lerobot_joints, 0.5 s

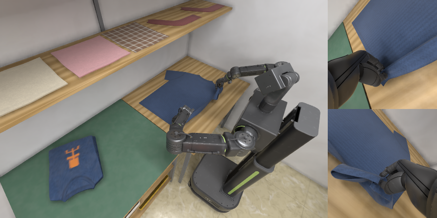R joints 55 102 -67 132 71 -53 38, 373 -374 885, -15 2 -99, 99 2 -15, 0, tips 13 44 100, 19 51 105, 3 47 104, -10 44 102, -23 46 92. L joints 90 40 -109 115 60 -68 80, 459 105 813, -28 2 -96, -96 7 28, 0, tips 13 -39 102, 17 -50 105, 4 -49 105, -11 -45 103, -23 -46 92. Torso joints 649. Base. Camera 157 728 1766, 38 -54 -75, -80 -60 2
{"right_j1.pos": 55.0, "right_j2.pos": 102.1, "right_j3.pos": -66.8, "right_j4.pos": 132.0, "right_j5.pos": 71.3, "right_j6.pos": -52.6, "right_j7.pos": 38.1, "right_grip.pos": 0, "right_thumb_x.pos": 13.2, "right_thumb_y.pos": 43.6, "right_thumb_z.pos": 99.8, "right_index_x.pos": 19.5, "right_index_y.pos": 51.2, "right_index_z.pos": 105.5, "right_middle_x.pos": 2.7, "right_middle_y.pos": 47.3, "right_middle_z.pos": 104.3, "right_ring_x.pos": -10.1, "right_ring_y.pos": 44.4, "right_ring_z.pos": 102.1, "right_little_x.pos": -23.4, "right_little_y.pos": 45.7, "right_little_z.pos": 91.9, "left_j1.pos": 90.0, "left_j2.pos": 39.6, "left_j3.pos": -109.0, "left_j4.pos": 115.4, "left_j5.pos": 60.1, "left_j6.pos": -68.1, "left_j7.pos": 80.3, "left_grip.pos": 0, "left_thumb_x.pos": 13.4, "left_thumb_y.pos": -38.7, "left_thumb_z.pos": 101.6, "left_index_x.pos": 16.6, "left_index_y.pos": -50.3, "left_index_z.pos": 105.0, "left_middle_x.pos": 3.6, "left_middle_y.pos": -49.1, "left_middle_z.pos": 104.7, "left_ring_x.pos": -11.1, "left_ring_y.pos": -45.4, "left_ring_z.pos": 102.5, "left_little_x.pos": -23.3, "left_little_y.pos": -45.7, "left_little_z.pos": 91.6, "t1.pos": 649.5, "forward.pos": 0.0, "left.pos": 0.0, "turn_left.pos": 0.0}

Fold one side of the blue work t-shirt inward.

{"right_j1.pos": 59.7, "right_j2.pos": 79.5, "right_j3.pos": -58.1, "right_j4.pos": 109.7, "right_j5.pos": 75.1, "right_j6.pos": -74.9, "right_j7.pos": 34.9, "right_grip.pos": 0, "right_thumb_x.pos": 18.7, "right_thumb_y.pos": 69.2, "right_thumb_z.pos": 80.4, "right_index_x.pos": 16.0, "right_index_y.pos": 27.4, "right_index_z.pos": 94.2, "right_middle_x.pos": 3.8, "right_middle_y.pos": 38.0, "right_middle_z.pos": 99.4, "right_ring_x.pos": -10.1, "right_ring_y.pos": 44.7, "right_ring_z.pos": 102.1, "right_little_x.pos": -23.3, "right_little_y.pos": 45.7, "right_little_z.pos": 91.9, "left_j1.pos": 90.6, "left_j2.pos": 34.6, "left_j3.pos": -106.6, "left_j4.pos": 101.4, "left_j5.pos": 78.7, "left_j6.pos": -70.1, "left_j7.pos": 65.8, "left_grip.pos": 0, "left_thumb_x.pos": 19.0, "left_thumb_y.pos": -69.4, "left_thumb_z.pos": 80.3, "left_index_x.pos": 16.7, "left_index_y.pos": -27.8, "left_index_z.pos": 94.6, "left_middle_x.pos": 3.5, "left_middle_y.pos": -38.3, "left_middle_z.pos": 99.3, "left_ring_x.pos": -10.8, "left_ring_y.pos": -45.2, "left_ring_z.pos": 101.6, "left_little_x.pos": -23.2, "left_little_y.pos": -45.6, "left_little_z.pos": 91.7, "t1.pos": 650.6, "forward.pos": 0.0, "left.pos": 0.0, "turn_left.pos": 0.0}
